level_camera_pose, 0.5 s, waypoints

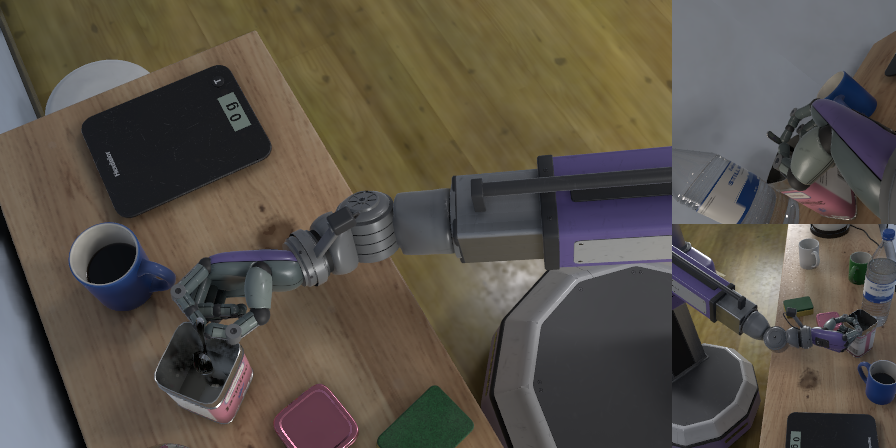R -146 722 207, -37 -10 -92, -93 0 38, 0, tips 17 39 104, 22 53 103, 7 33 72, -8 29 65, -17 31 58. Camera 851, -1 91 42, 100 1 0
R463681302463490408407500538000t500500500i500500500m500500500r500500500l500500500

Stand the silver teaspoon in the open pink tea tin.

R463681302463490408407500538004t500492501i496512502m500503513r499502511l500501509
